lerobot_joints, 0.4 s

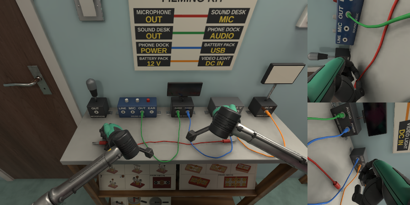R joints 41 50 -52 120 4 -97 34, 492 -280 82, 7 -62 -78, 100 3 7, 6, tips 17 31 106, 18 62 108, 7 43 74, -10 40 66, -21 39 59. L joints 28 26 -49 108 -21 -99 31, 480 190 2, 4 64 -77, -100 -2 -7, 0, tips 17 -36 107, 19 -55 108, 6 -44 74, -10 -40 66, -21 -39 59. Torso joints 282. Base. Head 0 34. Camera 126 0 498, 78 0 -63, 0 -100 0
{"right_j1.pos": 41.3, "right_j2.pos": 49.9, "right_j3.pos": -51.5, "right_j4.pos": 120.2, "right_j5.pos": 4.0, "right_j6.pos": -97.5, "right_j7.pos": 33.7, "right_grip.pos": 6, "right_thumb_x.pos": 17.3, "right_thumb_y.pos": 31.5, "right_thumb_z.pos": 106.3, "right_index_x.pos": 18.0, "right_index_y.pos": 62.2, "right_index_z.pos": 107.6, "right_middle_x.pos": 6.6, "right_middle_y.pos": 43.0, "right_middle_z.pos": 74.0, "right_ring_x.pos": -9.6, "right_ring_y.pos": 40.0, "right_ring_z.pos": 65.8, "right_little_x.pos": -21.0, "right_little_y.pos": 38.8, "right_little_z.pos": 59.5, "left_j1.pos": 28.0, "left_j2.pos": 25.6, "left_j3.pos": -49.3, "left_j4.pos": 108.0, "left_j5.pos": -21.2, "left_j6.pos": -99.3, "left_j7.pos": 30.6, "left_grip.pos": 0, "left_thumb_x.pos": 17.2, "left_thumb_y.pos": -36.3, "left_thumb_z.pos": 106.7, "left_index_x.pos": 19.1, "left_index_y.pos": -54.5, "left_index_z.pos": 108.4, "left_middle_x.pos": 6.1, "left_middle_y.pos": -43.8, "left_middle_z.pos": 74.0, "left_ring_x.pos": -10.1, "left_ring_y.pos": -40.1, "left_ring_z.pos": 65.8, "left_little_x.pos": -21.2, "left_little_y.pos": -39.4, "left_little_z.pos": 59.3, "t1.pos": 281.9, "forward.pos": 0.0, "left.pos": 0.0, "turn_left.pos": 0.0, "pan.pos": 0.0, "tilt.pos": 34.0}

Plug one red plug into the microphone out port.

{"right_j1.pos": 41.4, "right_j2.pos": 49.9, "right_j3.pos": -51.5, "right_j4.pos": 120.2, "right_j5.pos": 4.0, "right_j6.pos": -97.5, "right_j7.pos": 33.7, "right_grip.pos": 7, "right_thumb_x.pos": 17.1, "right_thumb_y.pos": 31.4, "right_thumb_z.pos": 106.3, "right_index_x.pos": 17.4, "right_index_y.pos": 62.3, "right_index_z.pos": 107.3, "right_middle_x.pos": 6.6, "right_middle_y.pos": 43.4, "right_middle_z.pos": 73.6, "right_ring_x.pos": -9.7, "right_ring_y.pos": 40.1, "right_ring_z.pos": 65.4, "right_little_x.pos": -20.7, "right_little_y.pos": 38.7, "right_little_z.pos": 59.5, "left_j1.pos": 27.8, "left_j2.pos": 25.6, "left_j3.pos": -49.4, "left_j4.pos": 107.9, "left_j5.pos": -21.2, "left_j6.pos": -99.3, "left_j7.pos": 30.7, "left_grip.pos": 0, "left_thumb_x.pos": 18.2, "left_thumb_y.pos": -42.3, "left_thumb_z.pos": 103.7, "left_index_x.pos": 20.1, "left_index_y.pos": -47.5, "left_index_z.pos": 105.4, "left_middle_x.pos": 6.1, "left_middle_y.pos": -43.9, "left_middle_z.pos": 69.9, "left_ring_x.pos": -10.1, "left_ring_y.pos": -40.1, "left_ring_z.pos": 61.6, "left_little_x.pos": -21.2, "left_little_y.pos": -39.4, "left_little_z.pos": 56.3, "t1.pos": 281.7, "forward.pos": -0.1, "left.pos": 0.0, "turn_left.pos": 0.0, "pan.pos": 0.1, "tilt.pos": 33.9}
